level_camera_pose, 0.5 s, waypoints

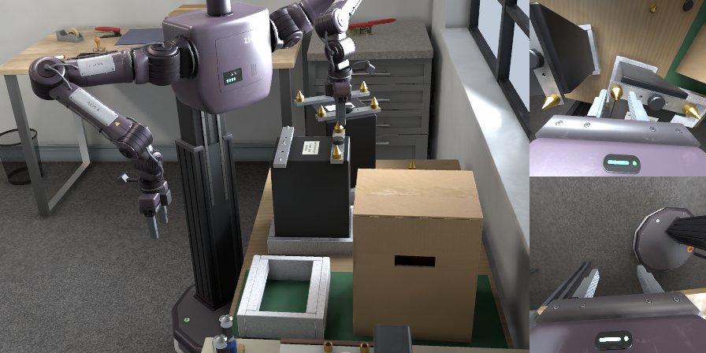R -362 940 1582, 1 100 0, 19 0 98, 70. L 176 736 1802, 0 100 0, 5 0 -100, 38. Base. Camera 1790, -3 45 89, 100 7 0
R410735646501600500519500598070 L544684701500600500505500400038 B500500500

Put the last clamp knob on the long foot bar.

L559680699498600495544496410058
